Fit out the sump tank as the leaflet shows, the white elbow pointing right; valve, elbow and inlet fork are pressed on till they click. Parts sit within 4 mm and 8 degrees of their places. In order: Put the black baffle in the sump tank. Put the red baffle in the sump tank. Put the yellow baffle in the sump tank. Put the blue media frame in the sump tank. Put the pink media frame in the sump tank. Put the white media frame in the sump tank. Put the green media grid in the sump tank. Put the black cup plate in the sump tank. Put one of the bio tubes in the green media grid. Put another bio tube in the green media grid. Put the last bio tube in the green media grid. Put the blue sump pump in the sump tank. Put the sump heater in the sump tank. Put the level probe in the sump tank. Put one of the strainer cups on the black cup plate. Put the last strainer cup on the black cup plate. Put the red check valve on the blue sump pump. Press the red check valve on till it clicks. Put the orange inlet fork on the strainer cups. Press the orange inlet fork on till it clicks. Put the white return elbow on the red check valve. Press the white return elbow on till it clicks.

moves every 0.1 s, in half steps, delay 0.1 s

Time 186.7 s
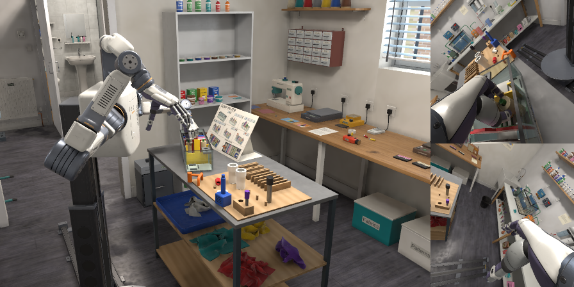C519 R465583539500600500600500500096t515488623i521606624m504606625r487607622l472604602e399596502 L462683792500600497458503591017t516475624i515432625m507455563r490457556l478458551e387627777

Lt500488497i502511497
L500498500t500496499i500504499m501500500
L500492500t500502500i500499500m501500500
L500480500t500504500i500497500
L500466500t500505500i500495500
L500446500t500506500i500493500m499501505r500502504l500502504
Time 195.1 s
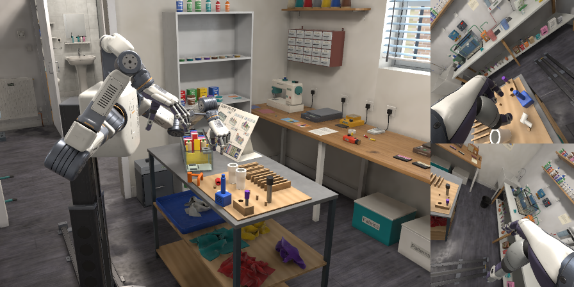C519 R465583539500600500600500500096t515488623i521606624m504606625r487607622l472604602e399596502 L504651671500600500444500583027t515483625i515424625m506457574r490460566l479461560e450645748

L510500474500506500500
L518540457500510500500
L522564449500512500500
L520572452500510500500
L515572462500508500500
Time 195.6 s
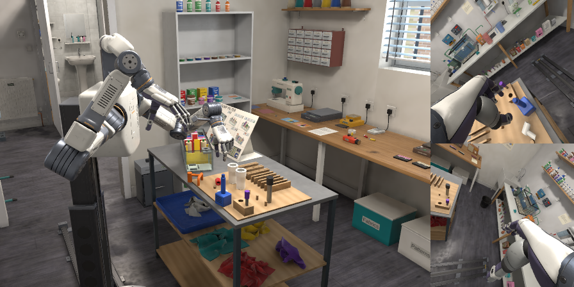C519 R465583539500600500600500500096t515488623i521606624m504606625r487607622l472604602e399596502 L508658661500600500450500587027t515483625i515424625m506457574r490460566l479461560e454647742

L510568472499506498500
L505554484
L503538495
L500518500498500501500
hold
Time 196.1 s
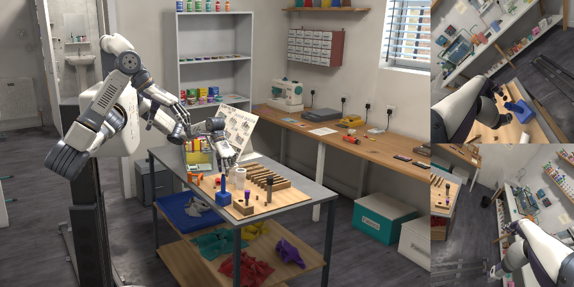C519 R465583539500600500600500500096t515488623i521606624m504606625r487607622l472604602e399596502 L511672656500600500453500588027t515483625i515424625m506457574r490460566l479461560e452652737

hold
hold
L500500500
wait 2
L500518500502502499500t500492500i500505500
L500536500502504499500
L500536500t500493500i500505500
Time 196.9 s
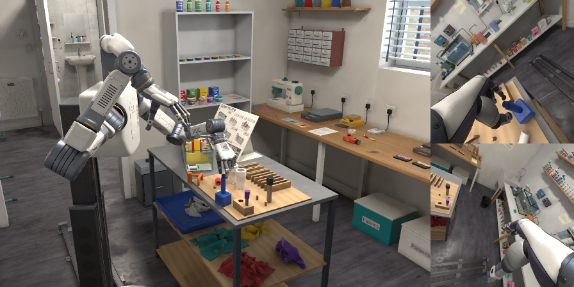C519 R465583539500600500600500500096t515488623i521606624m504606625r487607622l472604602e399596502 L510675656500600500454500589022t515479625i515426625m506457574r490460566l479461560e451653737

L502526499499502498500t500494500i500505500
L500516500t500495500i500505500
Lt500495500i500505500
L500500500t500495500i500505500
Lt500500499i500505500
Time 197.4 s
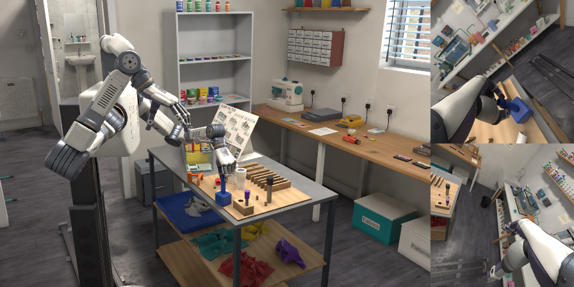C519 R465583539500600500600500500096t515488623i521606624m504606625r487607622l472604602e399596502 L510680656501600500455500589011t515471625i515434625m506457574r490460566l479461560e449654737

Li500505500
Lt500497499i500501499
Lt501490498i501507498m500500499r500500499l500500499
L500498500t501483496i502512496m500500497r500500497l500500497
L498488501t502482495i503517495
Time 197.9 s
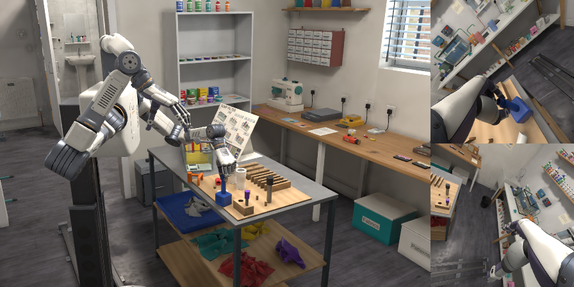C519 R465583539500600500600500500096t515488623i521606624m504606625r487607622l472604602e399596502 L511680656501600500455500589007t515469624i515437625m506457574r490460565l479460559e449654737

L499472504500502500500i503517494m500500497r500500497l501500497
L497452516m500500497r500500497l501499498
L489438531500504500500m500500497l501499498
L478436551500508500500m500500497r500500497l500500498
L472442572500512500500
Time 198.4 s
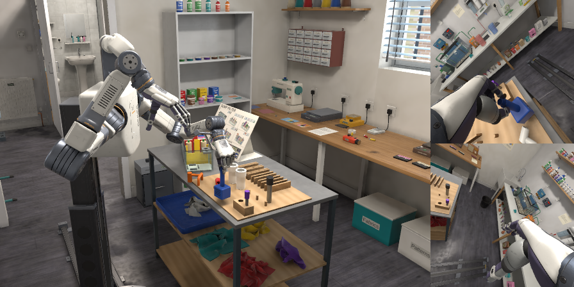C519 R465583538500600500600500500096t515488623i521606624m504606625r487607622l472604602e399596502 L509670661501600500458500591006t515468624i516437625m507456569r490460561l479460555e450651740

L467454588501514502500i502516495m500500497r500499497l500500498
L463464596501514502500
L461470596501514502500m500500497r500499498l500499498e446470568
L461472596501514502500
L464472598500514500500m500499498r499499499
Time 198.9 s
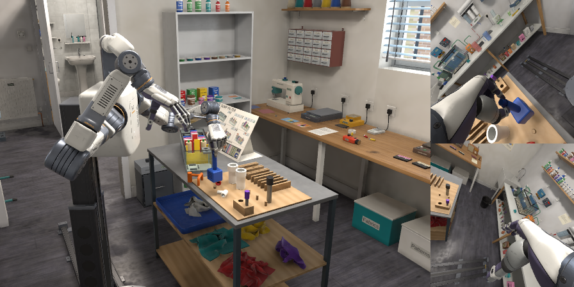C519 R465583539500600500600500500096t515488623i521606624m504606625r487607622l472604602e399596502 L500659683501600500468500595006t515468624i516437625m507456565r490459558l479459552e441642758

L464472598500514500500
L463472600501516502500
L463472600501516502500r500499499l500499499
L464472598501514502500
L463472596501514502500
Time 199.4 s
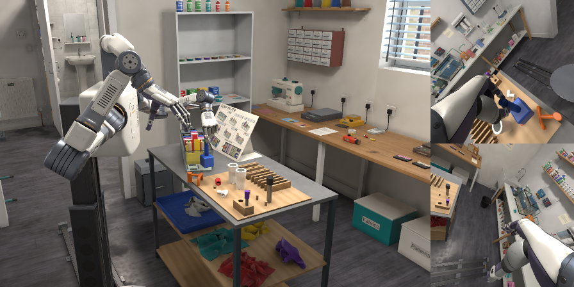C519 R465583539500600500600500500096t515488623i521606624m504606625r487607622l472604602e399596502 L490652710501600500482500598007t515468624i516437625m507455563r490458556l478459551e423629775

L464472598501514502500
L462472598500514500500e440430528
L462472598500514500500e450454516
L463472596501516502500
L463472596501514502500
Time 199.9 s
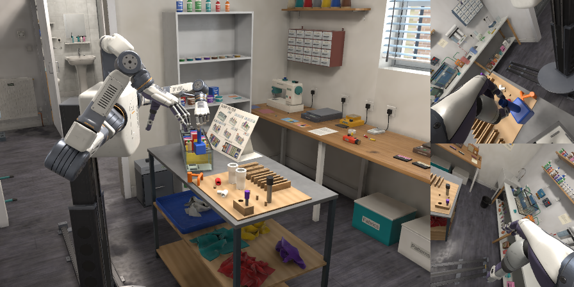C519 R465583539500600500600500500096t515488623i521606624m504606625r487607622l472604602e399596502 L479644739501600499496501600007t515468624i516437625m507455563r490458556l478458551e406612783

L464476598503514501500
L466490591503514501500e479504498
L470504577501512502500e478486503
L476522556501508502500e480488502
L486536536503504501500e482490502
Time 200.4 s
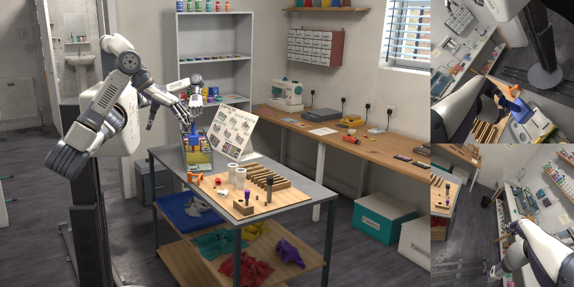C519 R465583539500600500600500500096t515488623i521606624m504606625r487607622l472604602e399596502 L470641763501600499509501600007t515468624i516437625m507455563r490458556l478458551e400615782

L493534517503502501500e488490502
L498524507e494492502
L500510500
L500502500
hold
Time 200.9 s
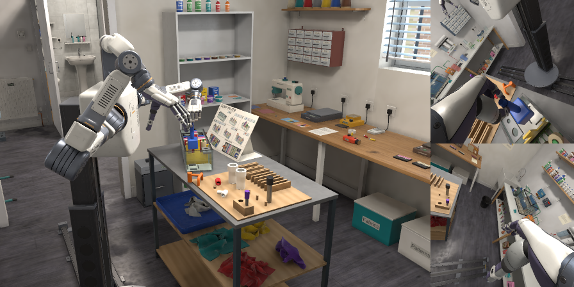C519 R465583539500600500600500500096t515488623i521606624m504606625r487607622l472604602e399596502 L469648766500600500510500599007t515468624i516437625m507455563r490458556l478458551e397613783

hold
hold
L502502499501502502500
L502510499
L502522499501504502500
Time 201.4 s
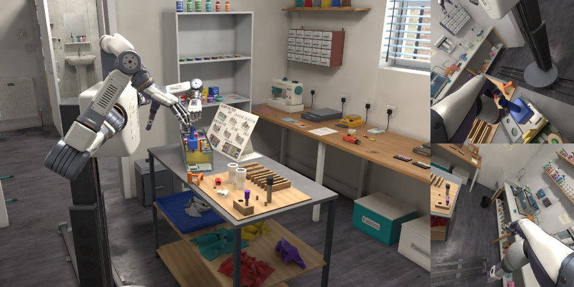C519 R465583539500600500600500500096t515488623i521606624m504606625r487607622l472604602e399596502 L469648766500600500511500599007t515468624i516437625m507455563r490458556l478458551e397613783

L500536500501504502500
L500548500501502502500t502482494i502515494r500499500
L500558500
L500562500e500500500
L500560500e503496501
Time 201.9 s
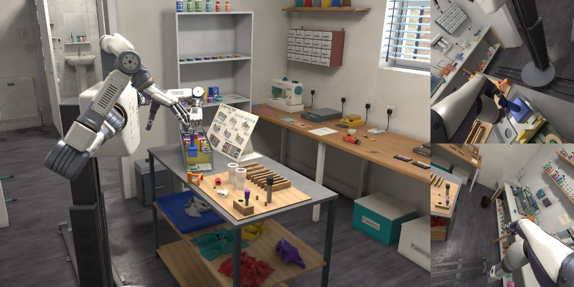C519 R465583539500600500600500500096t515488623i521606624m504606625r487607622l472604602e399596502 L469661766498600500513500599007t515468624i515437625m507455563r490457556l478458551e398613783

L500556500
L500548500
L502534499
L502522499
hold
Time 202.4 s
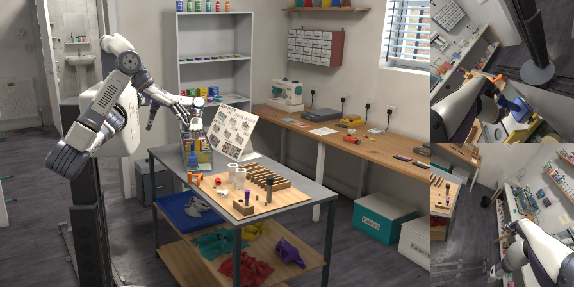C519 R465583539500600500600500500096t515488623i521606624m504606625r487607622l472604602e399596502 L469674766498600500513500599007t515468624i515437625m507455563r490457556l478458551e399613783

L499502498
hold
hold
hold
hold
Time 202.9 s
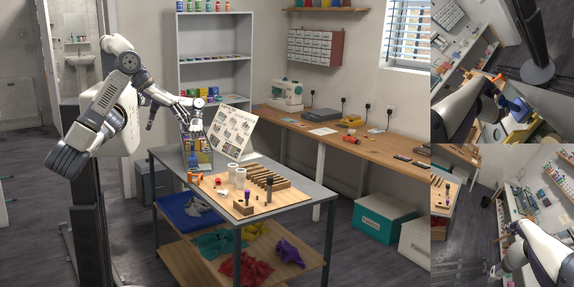C519 R465583539500600500600500500096t515488623i521606624m504606625r487607622l472604602e399596502 L469675766498600500513500599007t515468624i515437625m507455563r490457556l478458551e399613783

L498500501
L498502501501502502500
L497502499
L500502500502502499500
L500506500
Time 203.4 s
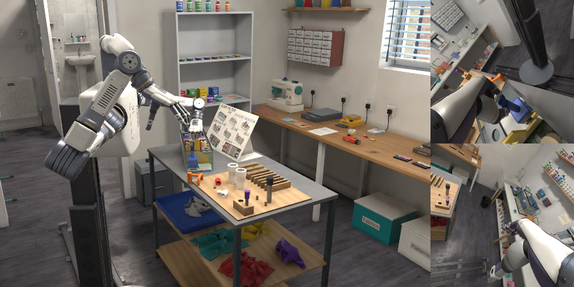C519 R465583539500600500600500500096t515488623i521606624m504606625r487607622l472604602e399596502 L469676766497600501514500599007t515468624i515437625m507455563r490457556l478458551e399613783

L500508500
L500508500
L500508500
L499510498
L499508498
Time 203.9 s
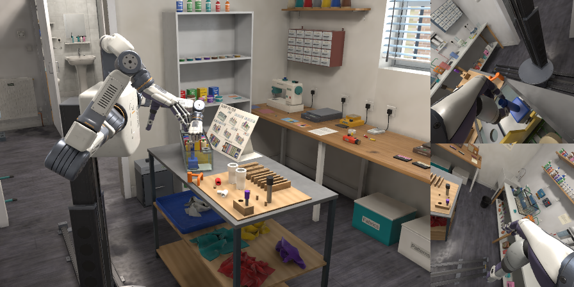C519 R465583539500600500600500500096t515488623i521606624m504606625r487607622l472604602e399596502 L469679766498600501515499599007t515468624i515437625m507455563r490457556l478458551e399613783

L500508500
hold
L502500499i502514496
hold
L500500500
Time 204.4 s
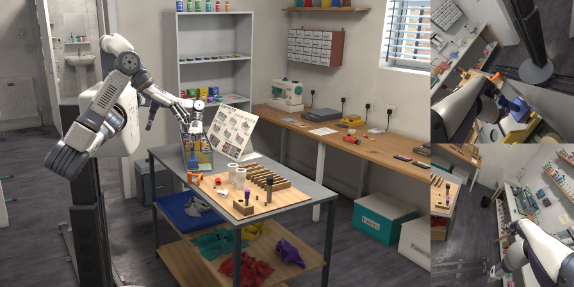C519 R465583539500600500600500500096t515488623i521606624m504606625r487607622l472604602e399596502 L469679766498600501515499599007t515468624i515437625m507455563r490457556l478458551e400614783

hold
hold
hold
R500500500 L500494500
L500486500
L500480500
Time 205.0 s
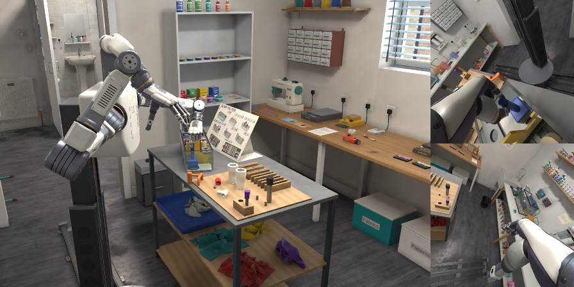C519 R465583539500600500600500500096t515488623i521606624m504606625r487607622l472604602e399596502 L469678766498600501515499599006t515467624i515436625m507455563r490457556l478458551e399614783

L500480500
hold
hold
L499498498
hold
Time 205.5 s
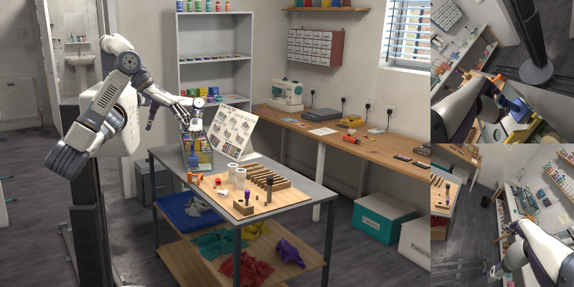C519 R465583539500600500600500500096t515488623i521606624m504606625r487607622l472604602e399596502 L469675766498600501515499599006t515467624i515436625m507455563r490457556l478458551e399613783

hold
hold
L500500500
L501502502500502500500
L501502502499504503500
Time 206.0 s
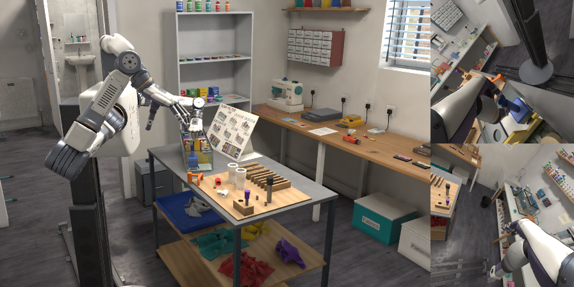C519 R465583539500600500600500500096t515488623i521606624m504606625r487607622l472604602e399596502 L469675766498600501515499599006t515467624i515436625m507455563r490457556l478458551e399613783

L500502500499504503500
L502504499
L500508500
L498510501
L498514501
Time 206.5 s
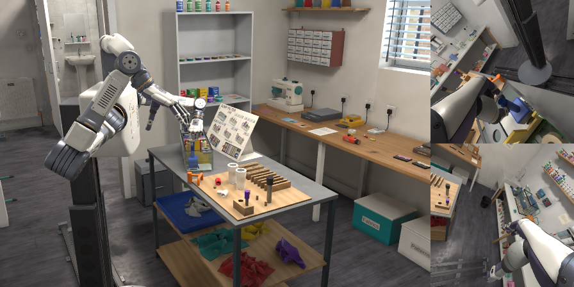C519 R465583538500600500600500500096t515488623i521606624m504606625r487607622l472604602e399596502 L469676766497600501517500599006t515467624i515436625m507455563r490457556l478458551e401612783

L499518503
L499498504
Lt501486495
Li503519494
hold
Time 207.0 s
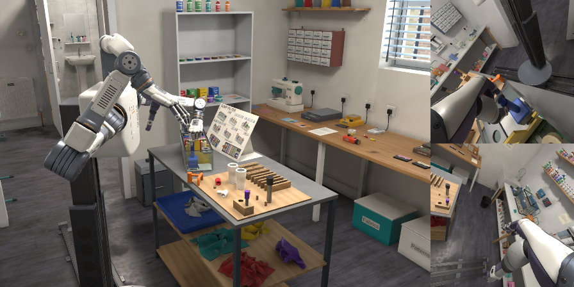C519 R465584538500600500600500500096t515488623i521606624m504606625r487607622l472604602e399596502 L469676766497600501517500599005t515466624i515435625m507455563r490457556l478458551e401612783

Li503517495
R499500498
L500498500
L499492503i503518494
L498490501
